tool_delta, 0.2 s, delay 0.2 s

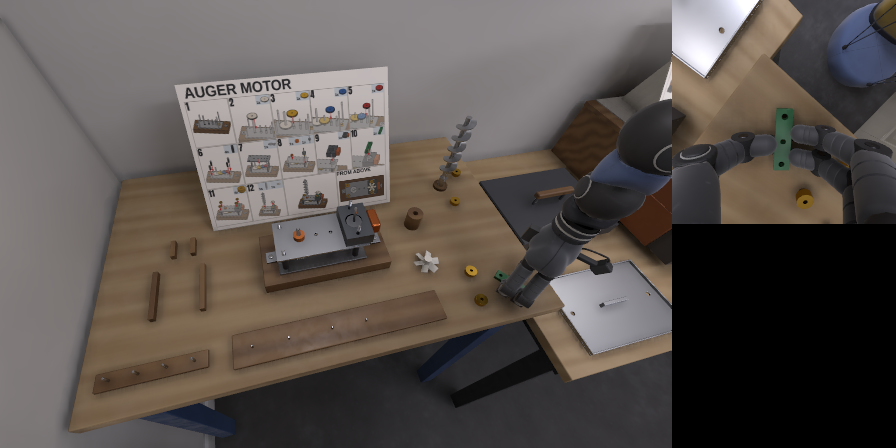R 390 584 291, -5 100 -6, -63 -8 -77, 14, tips 0 -20 158, 15 17 159, -15 17 160. Base. Camera 588, 3 80 60, 100 -4 0

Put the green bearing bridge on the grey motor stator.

R500500495500500500495t500503499i500498500m500497500 B500500500
